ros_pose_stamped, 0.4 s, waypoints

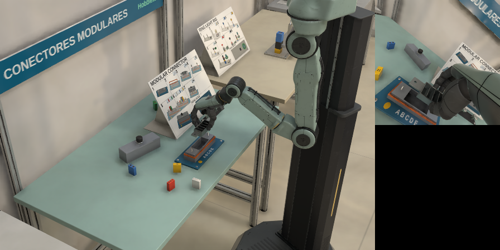R 294 -323 133, 2 -7 -100, 40 -91 7, 35, tips 20 30 148, 31 84 150, 8 84 149, -13 51 68. Base. Camera 1388 1144 1335, -47 -69 -55, -82 57 -1
pose: {position: {x: 0.2942, y: -0.3226, z: 0.1331}, orientation: {x: 0.978, y: 0.207, z: 0.003, w: 0.035}}
gripper: {position: 0.0352}
thumb: {thumb_x: 0.0197, thumb_y: 0.0296, thumb_z: 0.1483}
index: {index_x: 0.0310, index_y: 0.0837, index_z: 0.1496}
middle: {middle_x: 0.0084, middle_y: 0.0841, middle_z: 0.1495}
ring: {ring_x: -0.0134, ring_y: 0.0514, ring_z: 0.0677}
base: {forward: 0.0000, left: 0.0000, turn_left: 0.000}

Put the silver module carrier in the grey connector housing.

pose: {position: {x: 0.3143, y: -0.3147, z: 0.0931}, orientation: {x: 0.978, y: 0.211, z: -0.001, w: -0.004}}
gripper: {position: 0.0215}
thumb: {thumb_x: 0.0216, thumb_y: 0.0504, thumb_z: 0.1425}
index: {index_x: 0.0298, index_y: 0.0731, index_z: 0.1470}
middle: {middle_x: 0.0077, middle_y: 0.0748, middle_z: 0.1465}
ring: {ring_x: -0.0133, ring_y: 0.0501, ring_z: 0.0691}
base: {forward: -0.0012, left: 0.0000, turn_left: 0.000}
